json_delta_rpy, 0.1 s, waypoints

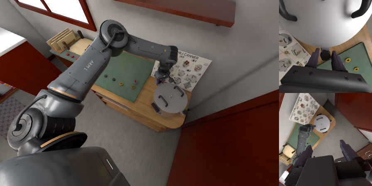R 450 -13 745, 16 11 -98, -31 -94 -16, 94. L 601 239 172, 0 0 -100, -91 41 0, 40. Base. Head 47 63. Camera 203 46 790, 31 33 -89, 73 -68 0

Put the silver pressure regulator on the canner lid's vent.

{"right": {"position": {"x": -0.4, "y": 0.6, "z": 0.8}, "rotation": {"roll": 0.0, "pitch": 0.0, "yaw": 0.5}}, "left": {"position": {"x": 0.1, "y": 0.1, "z": 3.2}, "rotation": {"roll": 0.0, "pitch": -0.1, "yaw": -0.1}}, "base": {"forward": -0.6, "left": 0.0, "turn_left": 0.0}, "head": {"pan": -0.6, "tilt": 0.0}}
